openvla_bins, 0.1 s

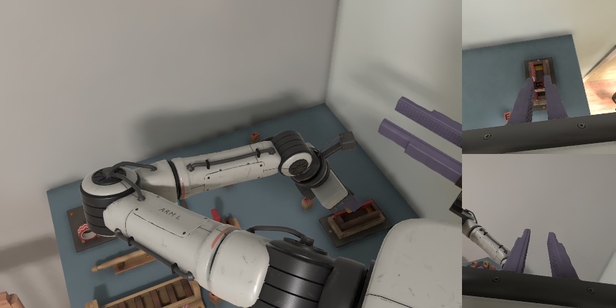R 225 -48 689, -77 -54 34, 63 -71 31, 32. L 246 94 1046, 57 37 74, 39 67 -64, 19. Camera 938, -4 -68 -73

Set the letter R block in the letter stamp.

128 128 128 128 128 128 66 128 132 132 128 128 128 15
